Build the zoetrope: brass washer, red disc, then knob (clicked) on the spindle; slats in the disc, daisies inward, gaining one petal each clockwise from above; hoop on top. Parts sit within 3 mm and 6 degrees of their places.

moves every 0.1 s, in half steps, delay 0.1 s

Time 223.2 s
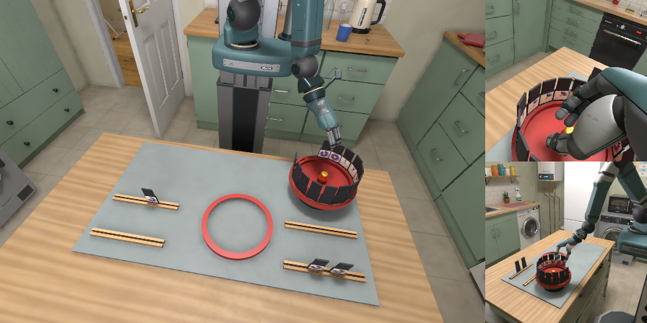C546 R576617385546589500500500400019t515530625i521564626m504565625e531490442

R471494393500512506500
R469500391498510506500
R469504393498508506500
R467504393500508506500
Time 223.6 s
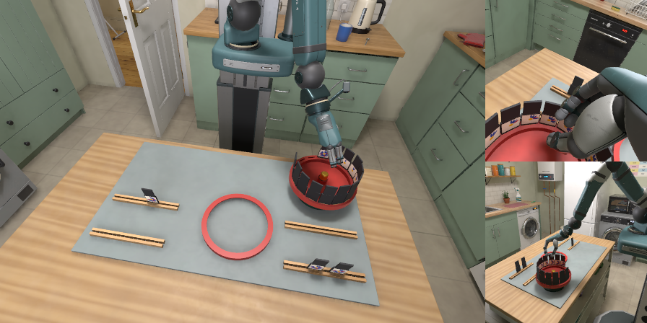C546 R571616365542591497493500400018t515531625i521563626m504564625e529493437

R467504393500508506500
R467506395498506506500
R469508395498506506500
R469510393500506506500
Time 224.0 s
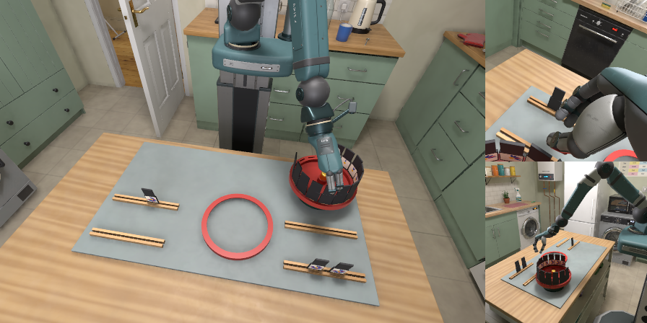C546 R564618343538593495488500401018t515531625i521563626m504564625e526501427

R469514393500504506500
R469520395500504506500
R471530401500504504500
R473542409498504504500
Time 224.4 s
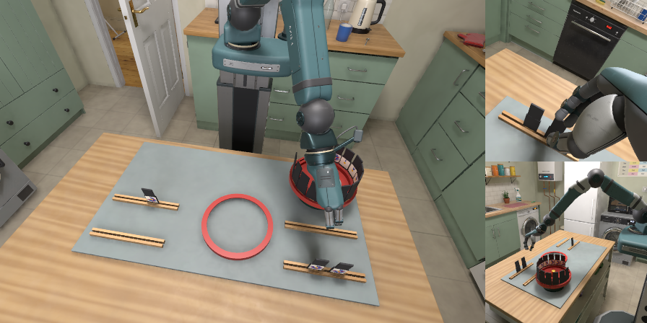C546 R558621320533594496485501401018t515531625i521563626m504564625e524513417

R478554431498502504500
R484562452
R491554476
R496542492
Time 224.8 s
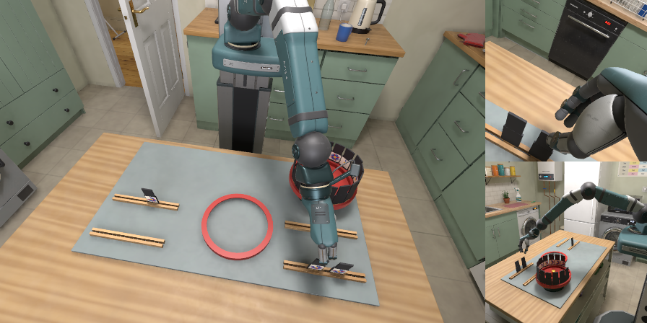C546 R555633307531595495484501401018t515531625i521563626m504564625e523529408

R498522498
hold
hold
hold
R502512498
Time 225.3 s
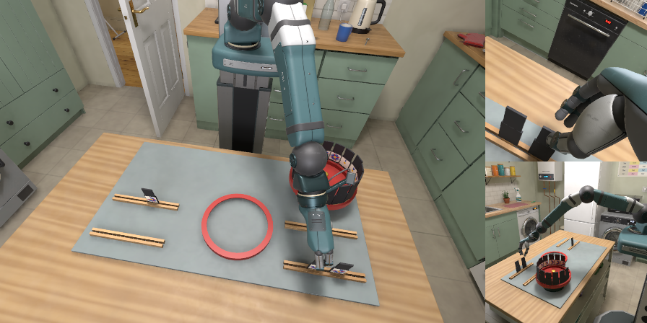C546 R554637307531595495484500401018t515531625i521563626m504564625e523534407

R506524494500498502500
R506532494
R502534496500500500500t500505500i500495500m500495500
R500532500
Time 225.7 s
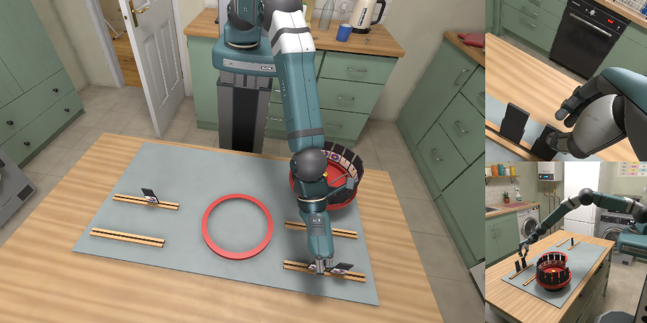C546 R555641306531595495485500401018t515531625i521563626m504564625e524538406

R500526502t500505500i500494500
R500512500t500505500i500494500m500495500
Rt500505500i500494500m500495500
Rt500505500i500494500m500495500
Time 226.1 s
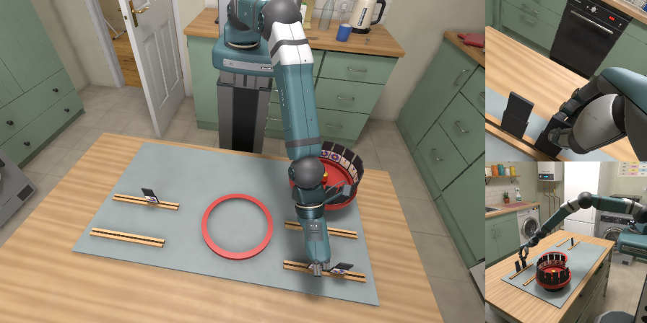C546 R555646306531595495484500401005t515537625i521556626m504558625e524543405

Rm500495500
R500484500i500497499m499500500
R500464500t500507498i500495498m500499499
R500434502t501512496i499493497m500499498
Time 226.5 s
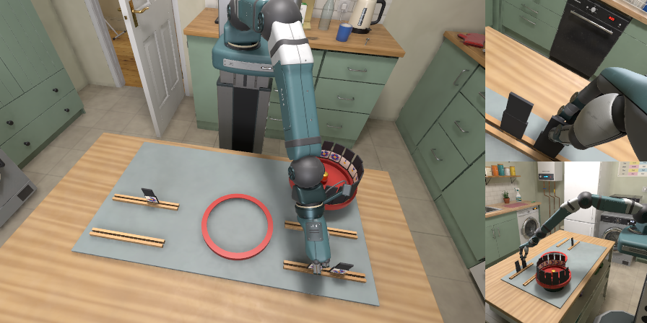C546 R555644306531595495484500401001t515538625i521554626m504554626e524540405

R500412508t501513495i499492497m500497498
R503400516500498500500m500496498
R503396524
R505398540
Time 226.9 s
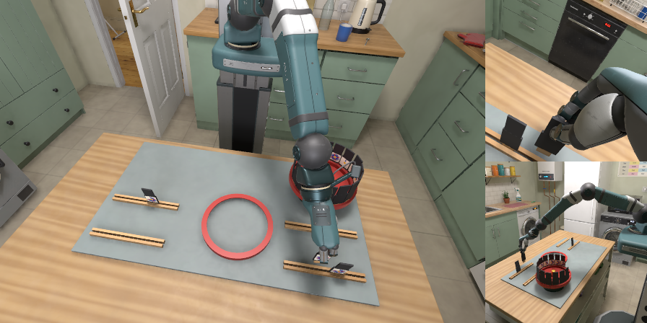C546 R555628307531595495485499401000t515540625i521553626m504555625e523528409

R508406554500496500500
R512420572500494500500
R515434586500494500500
R515452596500492500500
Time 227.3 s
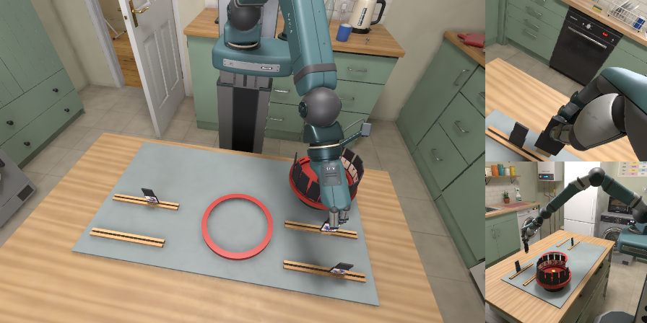C546 R557609318531595495487499401000t515539624i521553626m504555625e522509419

R515470604500492502500
R515484610500490500500
R518494611500490500500
R518498611502490500500
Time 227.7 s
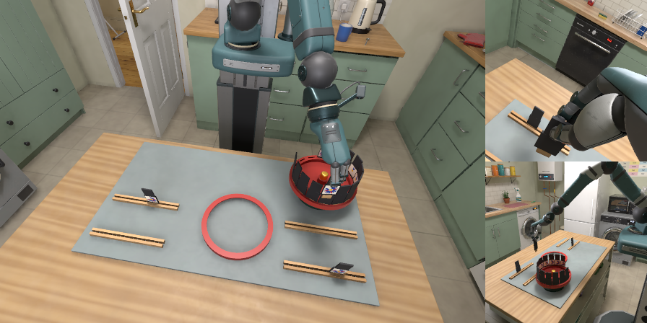C546 R559601339531595495492497400000t515539624i521553626m504555625e521494433

R517500609502490500500
R519500609500488500500
R520500611500486500500
R518504611500486500500
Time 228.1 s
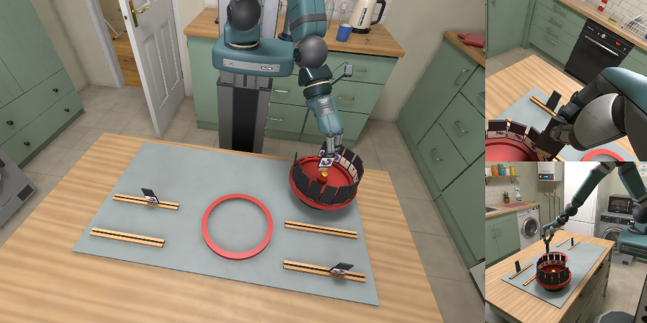C546 R562601362532595497500497400000t515539624i521553626m504555625e521486445

R517510609500486500500
R517520608500484500500
R519530603500484500500
R517544586500486500500
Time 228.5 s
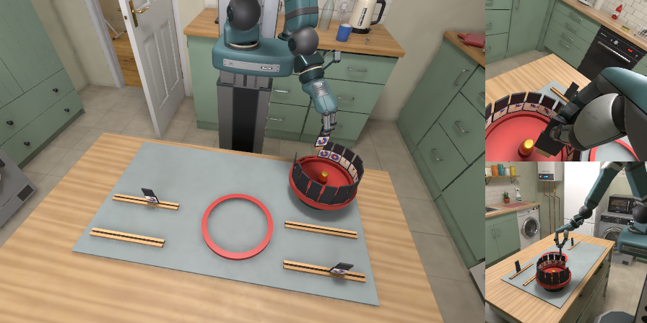C546 R565603385532595499510495401000t515539624i521553626m504555625e520481455

R512556564500490500500
R509568538502494500500
R507572518
R504560506
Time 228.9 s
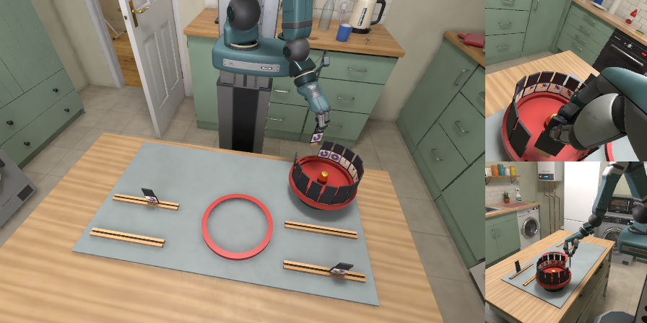C546 R567614399532595501518495402000t515539624i521553626m504555625e526484451

R502544502
R500522502
hold
R500500500
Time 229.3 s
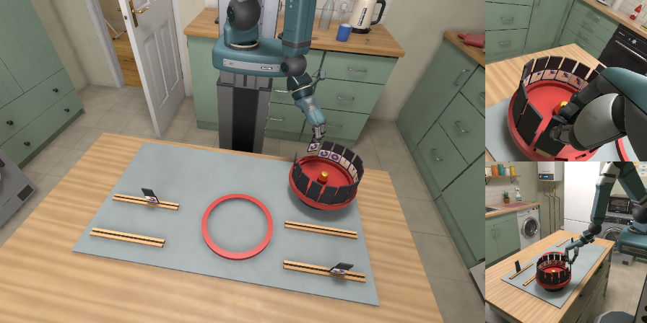C546 R568624400532595502518496402000t515539624i521553626m504555625e532490443

hold
hold
R502502494500500498500
R506506490500502498500
R504506492500502498500
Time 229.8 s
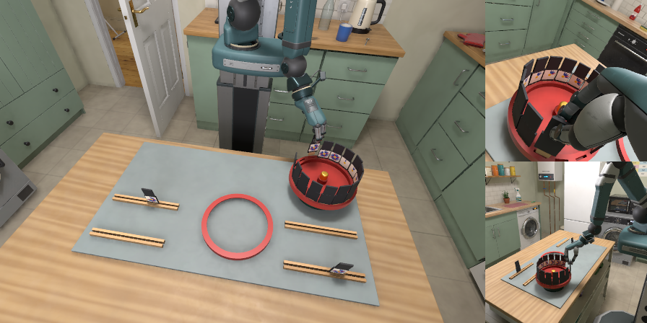C546 R568624399533594501518495402000t515539624i521553626m504555625e532491442

R502506498
R500508500
R500510500
R500510500
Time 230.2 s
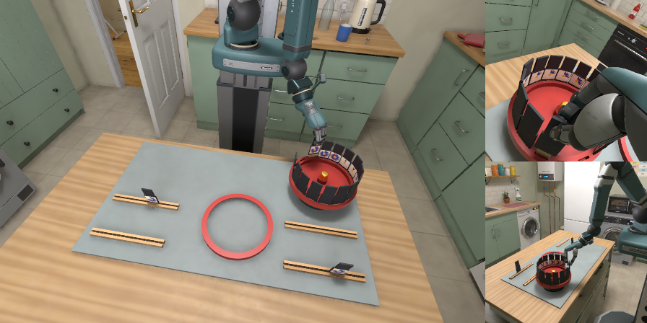C546 R569626398533594501517495402000t515539624i521553626m504555625e533492441

R500510500
R498510502
R498510500
R500506500
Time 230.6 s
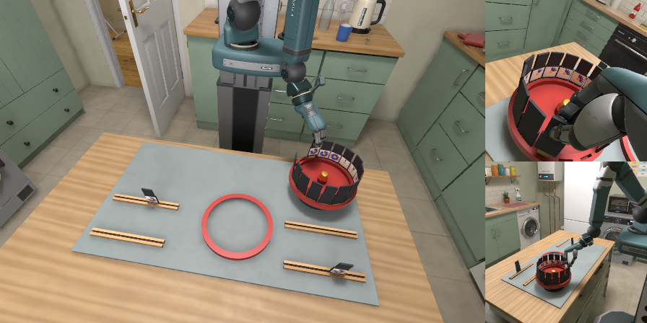C546 R569628398533594501517495402000t515539624i521553626m504554625e534494439

hold
hold
hold
R500508500
R502514500500502498500
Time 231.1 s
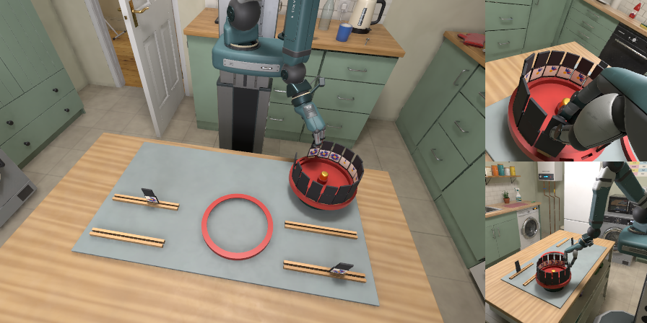C546 R569628398533594501517495402000t515539624i521553626m504554625e534495439

R504510502502504496500
R508504502502504494500
R512502504504506492500i499491496
R516502501506510488500
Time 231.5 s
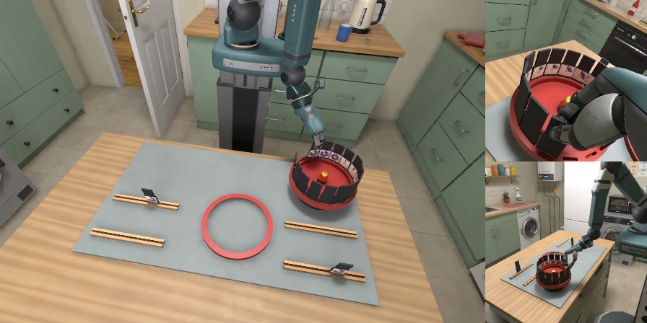C546 R570630398536593501515496401000t515539624i521553626m504554625e536496437

R516500501506512488500
R514500502506510488500
R512500502504508490500
R510502500504506494500t501508498i500493498m500499500
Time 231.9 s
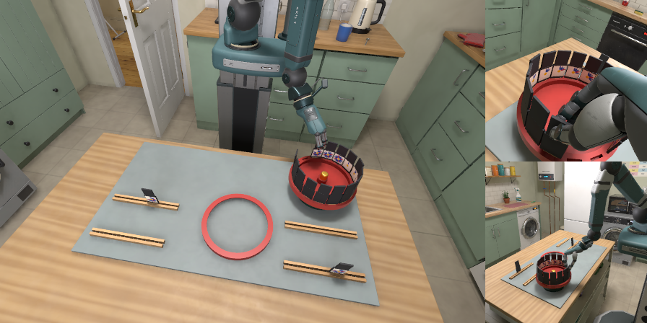C546 R573630399543590502507499400000t515539624i520554626m504554625e538498437

Rt500503499i500498499
Rt500499500i500501500m500501500
Rt500497500i500503500m500503500
Rt500495500i500505500m500506500
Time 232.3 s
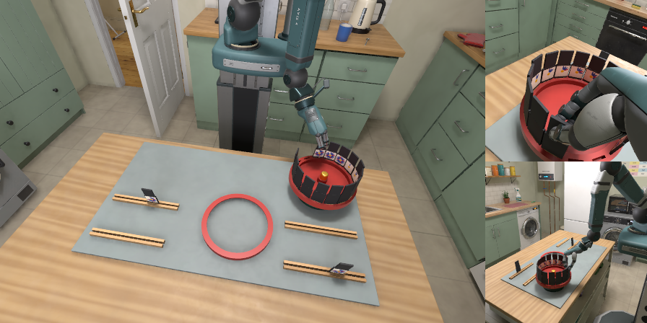C546 R574630399546589503505500400002t515538625i521555626m504554625e538498437

Rt500492499i500509499m500509500
Rt500494500i500506500m500506501
Rt500497500
hold
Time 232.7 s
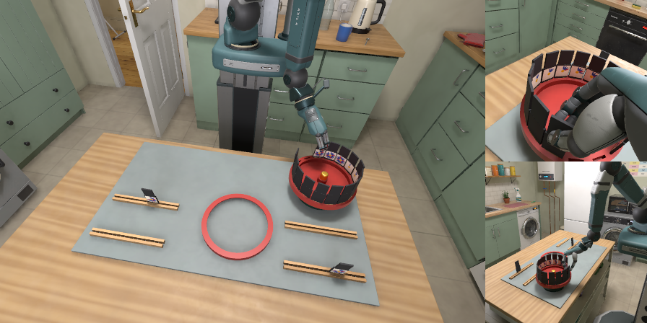C546 R574630399546589503505500400015t515532624i521562625m504562625e538498437

hold
R500480500
R498460500
R490450498498500500500
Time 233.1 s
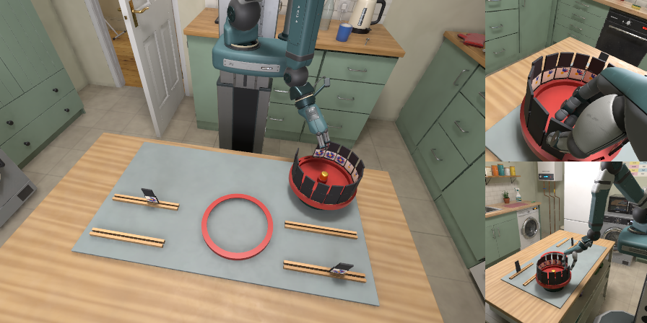C546 R574628399546589503505501400017t515531625i521563626m504563626e538497438

R476450493498502502500
R449458484496504508500
R423470476494506512500t500499500m500501500
R403484471495510516500
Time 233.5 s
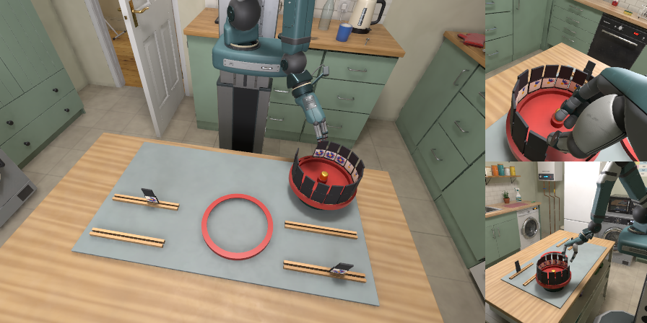C546 R564618396542591499502498400017t515531625i521563626m504563626e527487445

R393494467495510516500
R389504466495512518500
R387508466497512518500
R385512466497512520500
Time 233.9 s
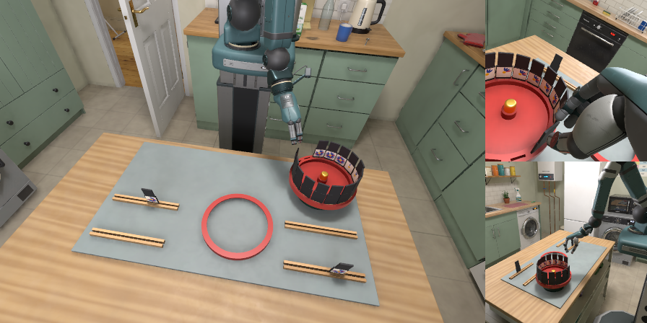C546 R545618390532595493495494400018t515530625i521563626m504563626e520486445

R385512464497512520500
R385512464499512520500
R385512464501510520500
R385512466501510520500
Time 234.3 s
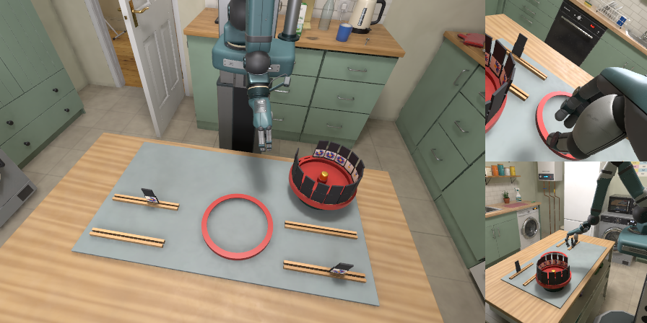C546 R519620382516598490487492401018t515530625i521563626m504564626e508487440

R385514464501510518500
R383514464503508518500
R383514464503508518500
R383512466505506518500
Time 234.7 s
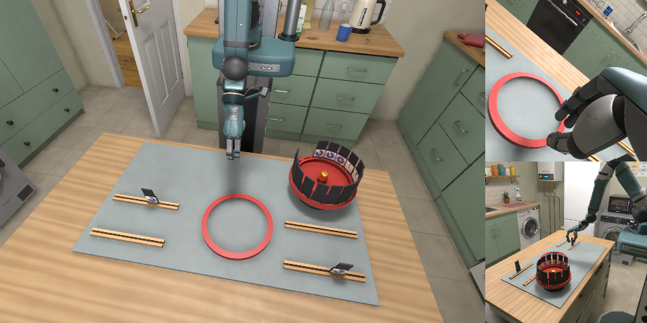C546 R498623375505599491483492402018t515530625i521563626m504564626e501489437

R383512466505504518500
R383512466505502518500
R385514466507502518500
R385514466507500518500
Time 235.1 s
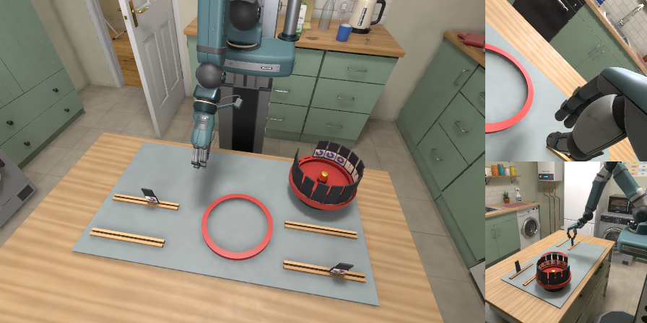C546 R472626368491600496481494402018t515530625i521563626m504564626e488494433

R385514466507500516500
R385516466507500516500
R389520468509498516500
R401526471508496514500
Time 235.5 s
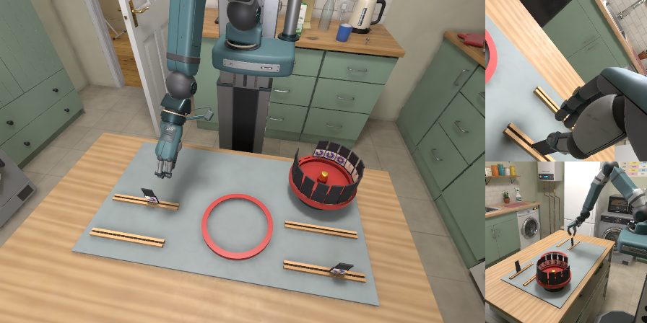C546 R451629361482598501482497402018t515530625i521563626m504564626e481499430

R417530477506496512500
R448532486
R476530495500500504500
R492520498
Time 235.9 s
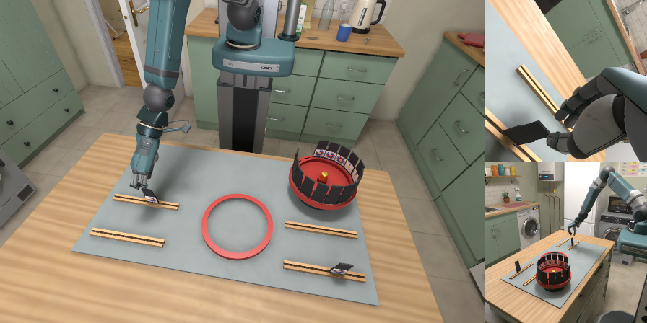C546 R436636357475597504484500401018t515530625i521563626m504564626e472509425

R498508500
hold
hold
R500510496500498502500
R502524494500496502500
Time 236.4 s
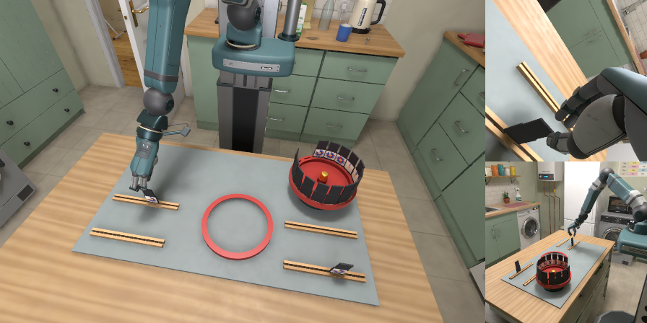C546 R436637357475597504484500401018t515530625i521563626m504564626e471510424

R502534496
R500536498t500506500i500493500m500494500
R500532500
R500524500i500493500m500494500
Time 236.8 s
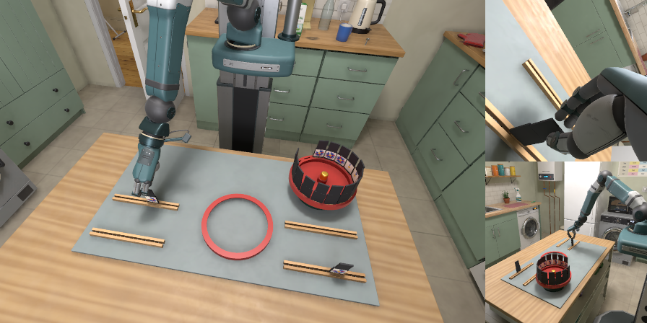C546 R436644356474596504486500401013t515532625i521560626m504561626e470516421

R500514500t500505499i500492499m500494499
R500506500t500505500m500494500
Rm500494500
R500498500t500501499m500500499
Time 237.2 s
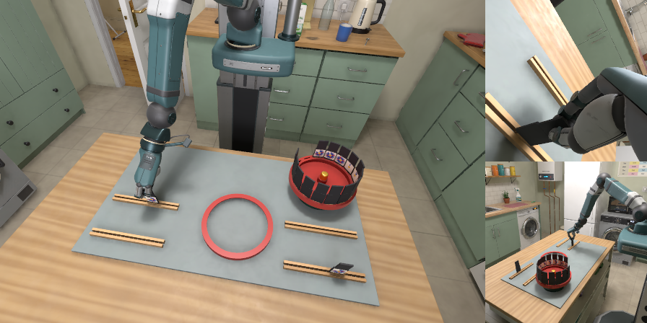C546 R436646356474596504486500401002t515537624i521553626m504555625e470517420

R500484500t501506497i500495498m500500498
R504470502t501510496i500493497m500499498
R518460505500498500500
R536460511500494500500t501510497m501497499
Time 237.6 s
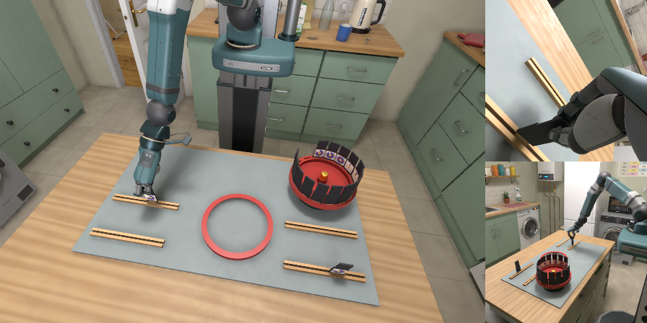C546 R436642356474596504486500401000t515538624i521552625m504554625e471513422

R563462520500490500500
R583464527500488500500
R597466533498486500500i499493498m500497499
R601472533498484498500
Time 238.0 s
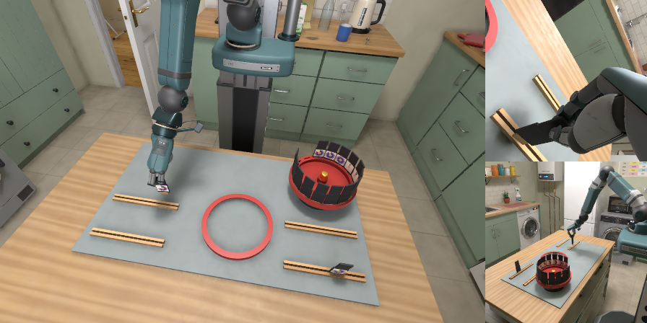C546 R448635360473596501492499400000t515538624i522552625m505554625e477505425

R603476533500482498500
R605476533500482498500
R607476533500480498500
R607478533500478498500
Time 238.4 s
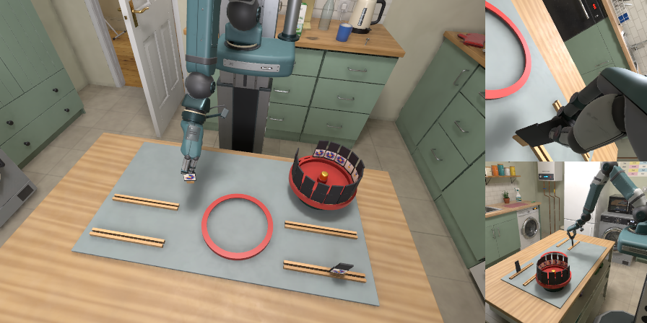C546 R469629367474596497504498400000t515538624i521552626m504554625e488497430

R607478533500478498500
R607478533500476498500
R607478533498476498500
R607478535498474498500
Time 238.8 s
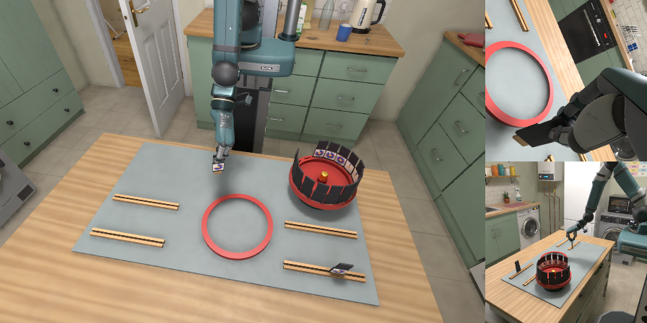C546 R491624374475596492521498402000t515538624i521552626m504554625e498491435

R609478535500474498500
R609478533500472498500
R609478533500472498500
R609478535500472498500
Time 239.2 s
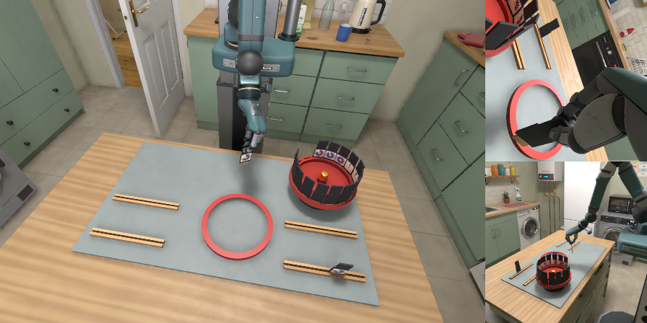C546 R515619382477596486541496409000t515538624i521552626m504554625e510485444

R611478534500472498500
R611478534500470498500
R611482534500470498500
R609488535500472496500
